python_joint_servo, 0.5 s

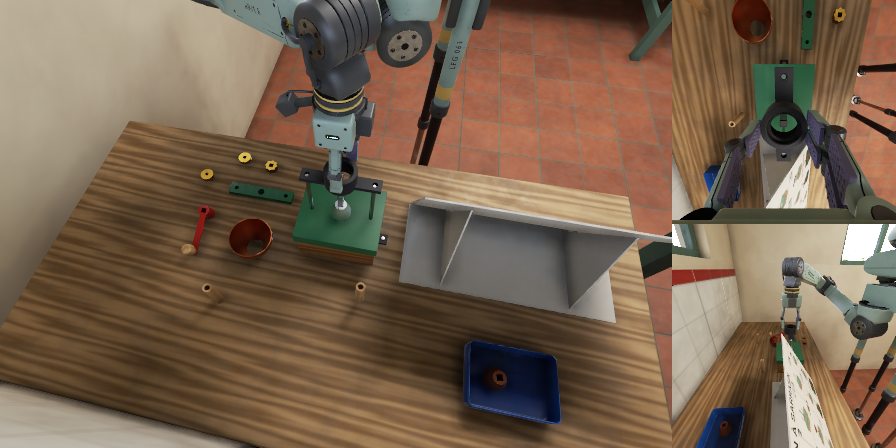R joints 76 110 -63 119 121 -102 -37, 580 -60 239, 0 0 -100, -100 2 0, 56. Torso joints 613. Base. Camera 932 11 725, -45 -11 -89, -19 98 -2
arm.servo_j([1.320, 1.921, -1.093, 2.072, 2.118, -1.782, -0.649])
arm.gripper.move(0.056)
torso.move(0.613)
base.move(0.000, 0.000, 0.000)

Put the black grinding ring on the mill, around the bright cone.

arm.servo_j([1.330, 1.876, -1.172, 2.146, 2.047, -1.714, -0.635])
arm.gripper.move(0.047)
